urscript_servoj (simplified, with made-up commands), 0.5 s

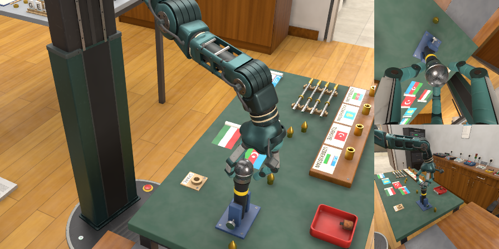R joints 12 52 35 12 -66 148, 620 -118 179, -27 -9 -96, -92 -27 29, 56, tips 0 -35 152, 32 19 153, -32 19 152. Torso joints 818. Camera 1041 -802 870, -54 61 -58, 75 66 -1
servoj([0.2134, 0.9079, 0.6054, 0.2023, -1.1564, 2.5895])
rq_move(158)
set_thumb([0.000, -0.035, 0.152])
set_index([0.032, 0.019, 0.153])
set_middle([-0.032, 0.019, 0.152])
set_torso([0.818])

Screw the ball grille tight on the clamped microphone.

servoj([0.2148, 0.9035, 0.6174, 0.4033, -1.5430, 1.5017])
rq_move(150)
set_thumb([0.000, -0.038, 0.152])
set_index([0.034, 0.020, 0.153])
set_middle([-0.033, 0.020, 0.152])
